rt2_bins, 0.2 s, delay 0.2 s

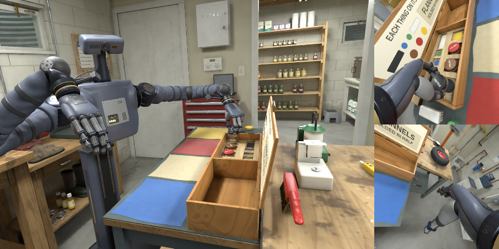R 469 -318 247, 0 0 -100, 100 0 0, 96, tips 15 -12 123, 21 106 124, 4 106 125, -13 107 122, -28 104 102. L 503 395 99, 0 1 -100, -87 50 0, 45, tips 15 -16 124, 24 -76 125, 7 -77 126, -10 -42 56, -22 -42 51. Base. Camera 1039 -618 432, -61 75 -25, 78 62 -7

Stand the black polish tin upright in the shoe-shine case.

0 128 128 128 128 128 128 0 128 128 128 128 128 128 128 128 128 128 128 128 128 128 128 128 128 124 128 128 128 174 128 128 128 128 128 128 128 128 128 128 128 128 128 128 128 128 128 128
